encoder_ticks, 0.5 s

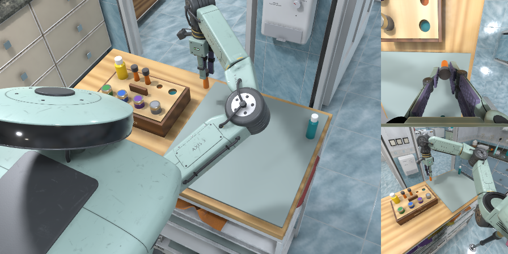R joints 42 113 -78 87 -67 103 -40, 740 58 152, 0 0 -100, 100 2 0, 23. Torso joints 619. Base. Camera -110 -421 997, 55 36 -75, 47 -88 -8
2520,3337,1165,3041,1286,3215,1592,23,619,0,0,2048

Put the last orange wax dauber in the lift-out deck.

2366,3376,1155,3053,1330,3198,1762,0,619,0,0,2048
